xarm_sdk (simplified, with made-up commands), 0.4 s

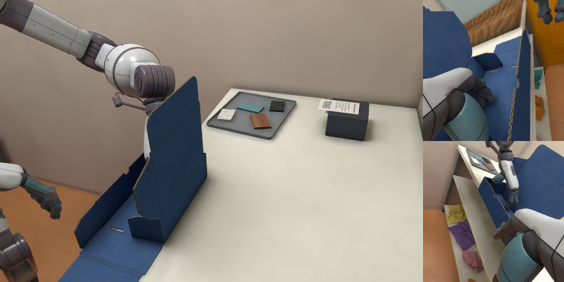R 447 135 879, 1 1 -100, 31 95 1, 119, tips 21 -14 152, 30 124 155, 5 130 154. L 499 447 822, 2 0 -100, -87 50 -1, 90, tips 19 -2 152, 29 -111 155, 5 -114 154. Base. Camera 1113 106 1370, -65 54 -53, 66 75 -5
right.set_servo_cartesian([447.3, 134.6, 879.3, 179.3, 0.2, 162.2])
right.set_gripper_position(850)
right.move_thumb(21.2, -13.7, 151.6)
right.move_index(29.7, 124.4, 155.2)
right.move_middle(5.4, 130.1, 154.5)
left.set_servo_cartesian([498.6, 447.4, 822.0, -179.3, 0.6, -119.9])
left.set_gripper_position(640)
left.move_thumb(18.6, -2.4, 152.5)
left.move_index(29.5, -111.1, 154.8)
left.move_middle(5.3, -113.6, 154.1)
base.move(0.0, 0.0, 0.0)

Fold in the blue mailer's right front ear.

right.set_servo_cartesian([493.1, 158.1, 835.3, 179.9, 0.0, 161.9])
right.move_index(29.9, 129.5, 153.2)
right.move_middle(5.9, 130.7, 154.8)
left.set_servo_cartesian([496.3, 448.0, 806.1, -179.7, 0.1, -119.9])
left.set_gripper_position(633)
left.move_thumb(21.6, -3.7, 153.0)
left.move_index(29.4, -111.9, 154.7)
left.move_middle(5.5, -112.8, 154.9)
base.move(0.0, 0.1, 0.0)
